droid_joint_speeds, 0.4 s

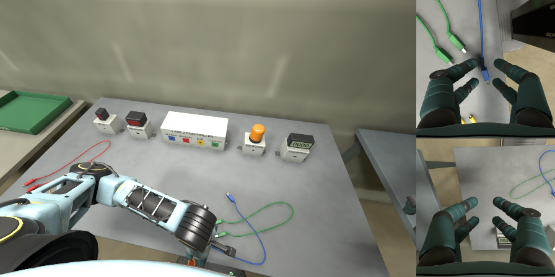R joints 77 111 -60 135 105 -98 -63, 284 -392 292, 0 0 -100, 0 100 0, 22, tips 19 -19 131, 19 19 131, -19 19 131, -19 -19 131. L joints 42 31 -94 137 41 -97 91, 186 42 53, -1 -4 -100, -98 21 0, 24, tips 19 20 131, 19 -20 131, -19 -20 131, -19 20 131. Torso joints 792. Base. Head 12 50. Camera 127 14 637, 62 13 -77, 20 -98 0

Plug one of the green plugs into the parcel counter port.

[0.00, 0.00, 0.00, 0.00, 0.00, 0.00, 0.00, 0.80, 0.000, 0.000, 0.000, 0.000, 0.000, 0.000, 0.000, 0.000, 0.000, 0.000, 0.000, 0.000, 0.01, 0.00, 0.01, 0.01, 0.01, -0.01, 0.00, 0.79, 0.000, 0.000, 0.000, 0.000, 0.000, 0.000, 0.000, 0.000, 0.000, 0.000, 0.000, 0.000, 0.000, 0.000, 0.000, 0.000, 0.00, 0.00]
